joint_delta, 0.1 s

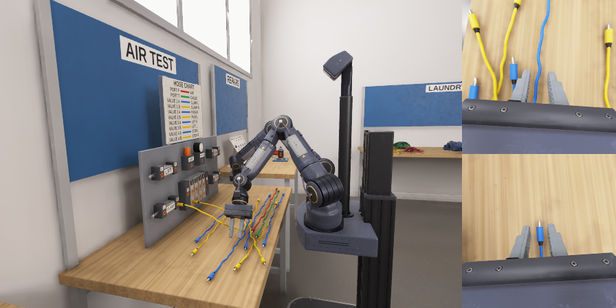R joints -12 51 -28 80 -43 55 111, 558 -380 57, 0 -57 -82, -100 0 0, 26. L joints -52 60 -67 118 -5 31 97, 397 310 44, -1 58 -81, 100 1 0, 26. Torso joints 468. Base. Camera 98 1299 511, 30 -95 -14, -96 -29 -3

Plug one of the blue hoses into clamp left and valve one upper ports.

R502509499500501492506500 L544523525437510516496500 B500500500
